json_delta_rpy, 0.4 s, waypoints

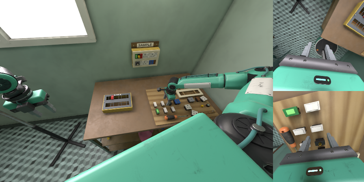R 436 -452 67, 1 0 -100, 96 -27 1, 60. L 497 277 316, 0 1 -100, -1 -100 -1, 48. Base. Head -24 49. Camera 127 -33 714, 60 -27 -75, -41 -91 0

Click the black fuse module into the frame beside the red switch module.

{"right": {"position": {"x": -11.3, "y": -37.6, "z": -3.0}, "rotation": {"roll": 0.1, "pitch": 0.0, "yaw": 0.0}}, "left": {"position": {"x": -0.7, "y": -0.1, "z": 0.3}, "rotation": {"roll": -0.1, "pitch": 0.0, "yaw": 0.0}}, "head": {"pan": 0.1, "tilt": 0.1}}
